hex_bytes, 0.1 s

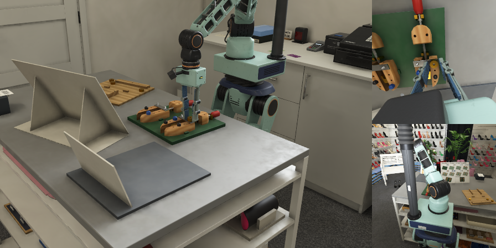R 22 563 1373, 1 100 -2, 76 -2 -65, 32. Base. Camera 638, 0 40 92, 100 -1 0

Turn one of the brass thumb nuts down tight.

80E8058007FB807674C3B800800800
